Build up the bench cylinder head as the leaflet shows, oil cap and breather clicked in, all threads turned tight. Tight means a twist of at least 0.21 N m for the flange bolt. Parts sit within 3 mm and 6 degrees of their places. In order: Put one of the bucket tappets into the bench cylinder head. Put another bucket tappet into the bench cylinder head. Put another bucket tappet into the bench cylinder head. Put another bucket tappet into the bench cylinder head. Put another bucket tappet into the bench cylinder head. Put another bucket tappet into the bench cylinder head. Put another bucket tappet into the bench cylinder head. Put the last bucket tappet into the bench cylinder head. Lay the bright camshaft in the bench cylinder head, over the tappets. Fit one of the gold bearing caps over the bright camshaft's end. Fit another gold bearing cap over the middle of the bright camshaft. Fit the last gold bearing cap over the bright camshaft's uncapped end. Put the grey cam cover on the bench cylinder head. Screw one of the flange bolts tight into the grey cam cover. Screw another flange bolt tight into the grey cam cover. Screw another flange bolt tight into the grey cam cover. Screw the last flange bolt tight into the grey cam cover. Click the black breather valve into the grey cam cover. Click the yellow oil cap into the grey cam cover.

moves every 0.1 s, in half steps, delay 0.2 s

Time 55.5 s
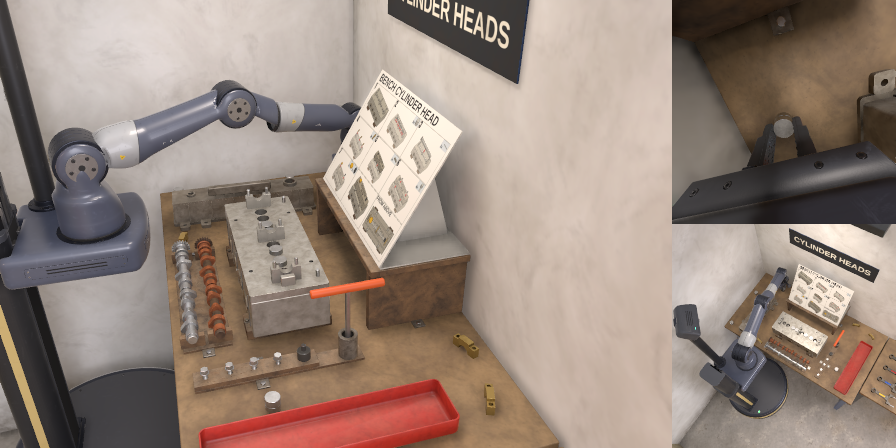C530 R510702641500600500404500472026e437619604

hold
R497484496
R497466496
R496438495
R492416494
R490398493
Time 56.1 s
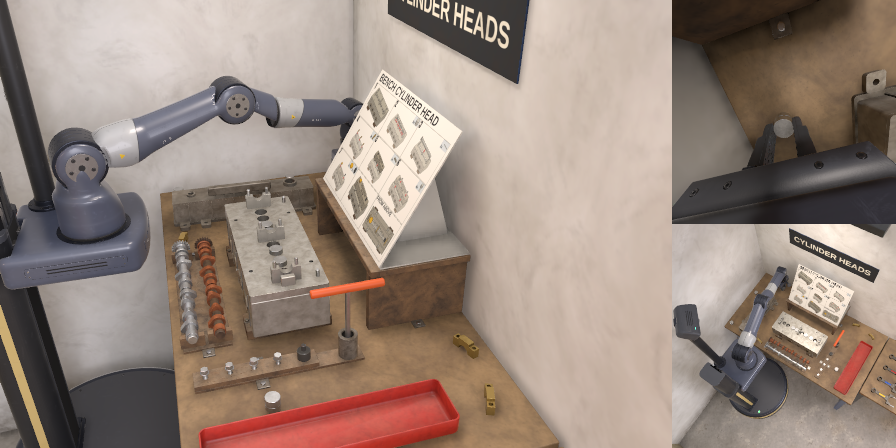C530 R510695640500600500404500472026e437614604

R488390492
R482392482
R477396470
R466406453
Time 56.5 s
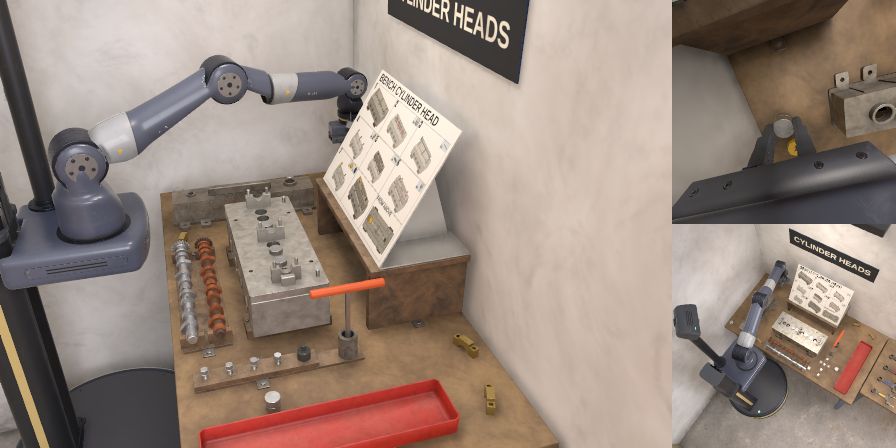C530 R507672639500600500404500472026e432600601

R456422437
R447442423
R443464414
R441482409
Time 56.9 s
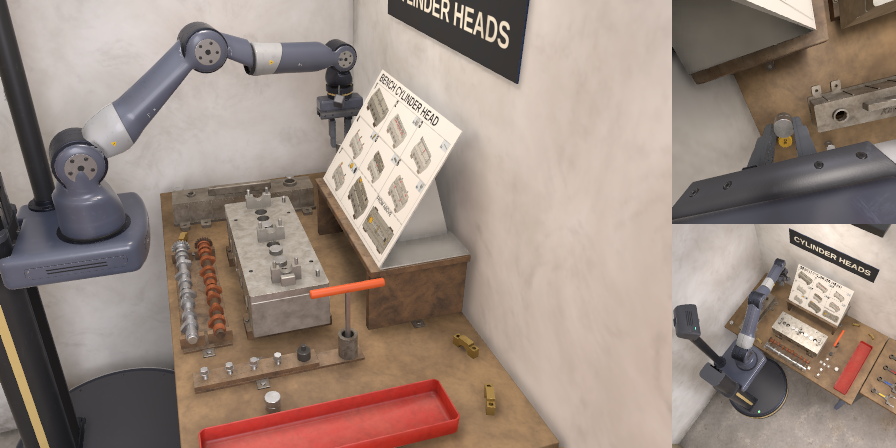C530 R498655626500600500404500472026e422578592

R440492406
R438496405
R437498405
R438498405
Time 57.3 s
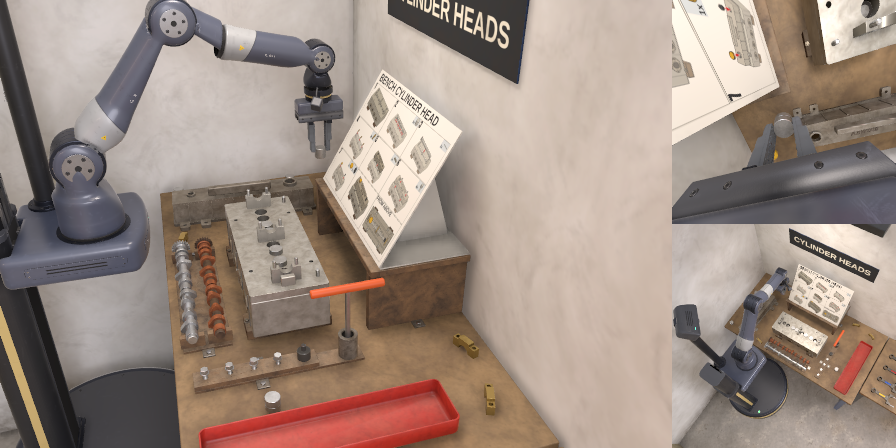C530 R485653606500600500404500472026e410563581

R438498405
R437498405
R438498405
R440498406
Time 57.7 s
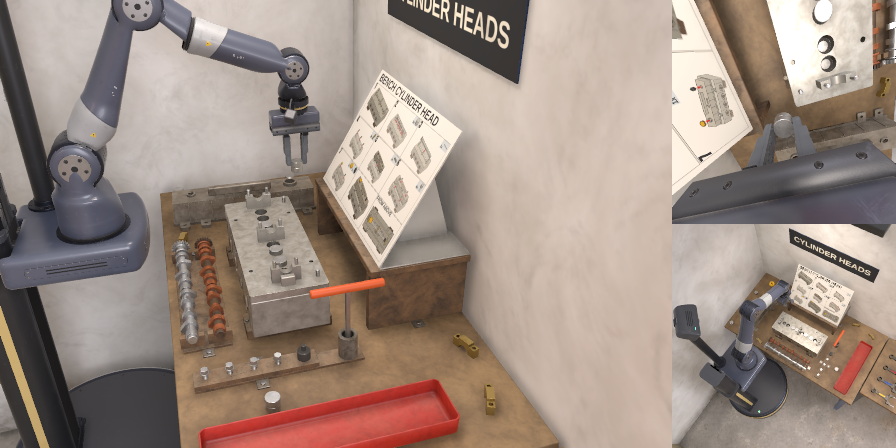C530 R472653586500600500404500472026e398554571

R441502409
R450520423
R462538442
R478548468
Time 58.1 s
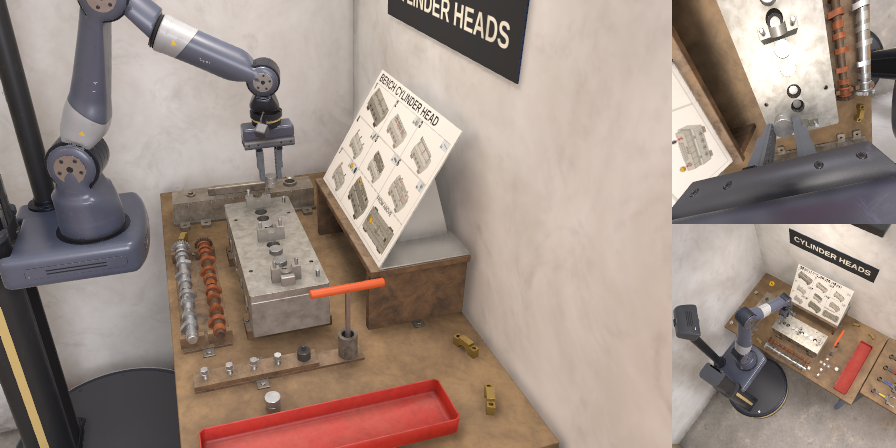C530 R459655567500600500404500472026e388550564

R491550486
R499542497
R500532500
R500514500
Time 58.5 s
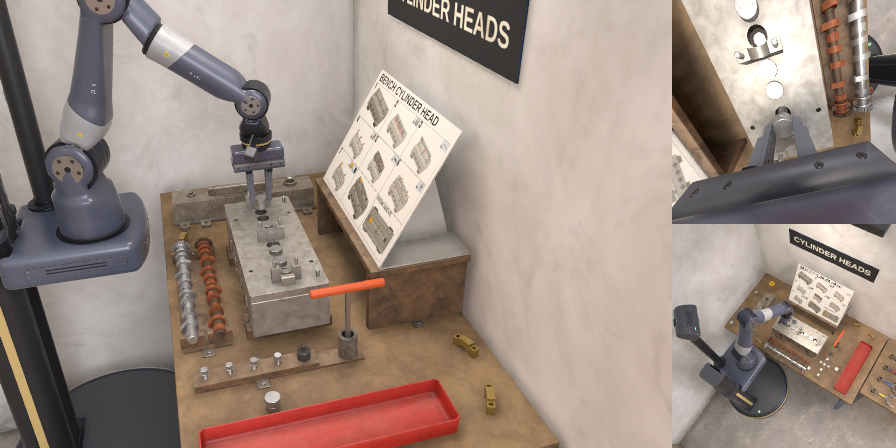C530 R456665563500600500404499472026e392551563

hold
hold
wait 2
R499510502
R501522503
